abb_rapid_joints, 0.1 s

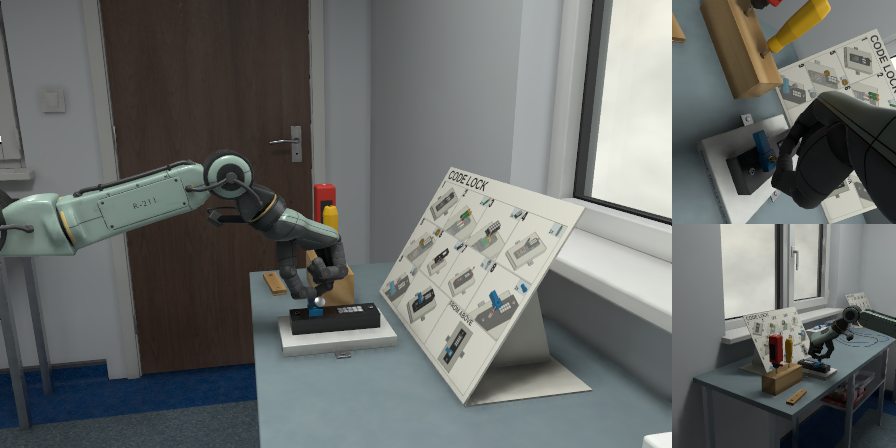R joints 10 -5 109 0 -62 -28, 558 -86 73, 9 -30 -95, 98 20 3, 0, tips 22 45 128, 25 62 130, 8 53 89, -14 48 79. Torso joints 720. Base. Camera 193 -800 398, 47 85 -24, 87 -49 -1
MoveAbsJ [10.0,-4.6,108.9,-0.1,-62.0,-27.5], vmax, fine, tool0;
g_MoveTo 0.0;
Set_thumb [22.3,45.4,127.8];
Set_index [25.3,61.8,130.1];
Set_middle [8.3,52.5,88.6];
Set_ring [-13.6,48.3,78.8];
Set_torso [719.9];
Set_base [0.0,0.0,0.0];

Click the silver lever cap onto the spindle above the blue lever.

MoveAbsJ [10.1,-4.7,108.4,-0.1,-61.4,-27.5], vmax, fine, tool0;
g_MoveTo 0.2;
Set_thumb [23.2,50.2,125.9];
Set_index [26.3,57.6,128.1];
Set_middle [8.3,52.5,85.6];
Set_ring [-13.6,48.8,75.8];
